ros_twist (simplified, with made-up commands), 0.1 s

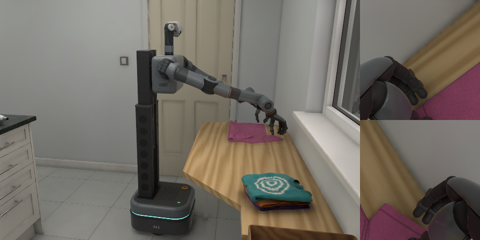R 778 -157 42, 0 1 -100, 86 51 0, 32, tips 16 23 123, 26 71 125, 6 71 124, -15 71 121. L 703 130 36, -2 0 -100, -100 0 2, 28, tips 17 -25 123, 26 -69 125, 6 -69 125, -15 -69 121. Base. Camera 552 -2085 614, -19 95 -26, 98 20 0

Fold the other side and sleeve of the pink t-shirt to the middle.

right_twist: {linear: {x: -0.001, y: 0.010, z: -0.013}, angular: {x: 0.00, y: 0.00, z: 0.00}}
right_gripper: {position: 0.032}
right_thumb: {thumb_x: 0.000, thumb_y: 0.000, thumb_z: 0.000}
right_index: {index_x: 0.000, index_y: 0.000, index_z: 0.000}
right_middle: {middle_x: 0.000, middle_y: 0.000, middle_z: 0.000}
right_ring: {ring_x: 0.000, ring_y: 0.000, ring_z: 0.000}
left_twist: {linear: {x: 0.011, y: 0.010, z: 0.003}, angular: {x: 0.00, y: 0.00, z: 0.00}}
left_gripper: {position: 0.028}
left_thumb: {thumb_x: 0.000, thumb_y: 0.000, thumb_z: 0.000}
left_index: {index_x: 0.000, index_y: 0.000, index_z: 0.000}
left_middle: {middle_x: 0.000, middle_y: 0.000, middle_z: 0.000}
left_ring: {ring_x: 0.000, ring_y: 0.000, ring_z: 0.000}
cmd_vel: {linear: {x: 0.000, y: 0.000}, angular: {z: 0.00}}
